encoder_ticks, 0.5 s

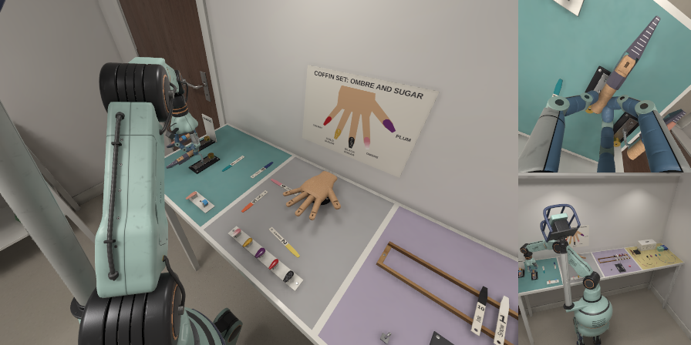R joints -54 37 69 -11 71 -33, 347 468 939, -1 -7 -100, -1 100 -7, 11, tips 0 -18 146, 5 9 142, -6 9 142. Torso joints 202. Base. Camera 22 -243 1449, 51 55 -66, 69 -72 -6
1436,2474,2838,1925,2852,1673,11,0,-18,146,5,9,142,-6,9,142,202,0,0,2048

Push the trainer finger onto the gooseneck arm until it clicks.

1436,2474,2839,1925,2850,1673,13,0,9,130,-16,-9,122,14,-8,124,202,0,0,2048
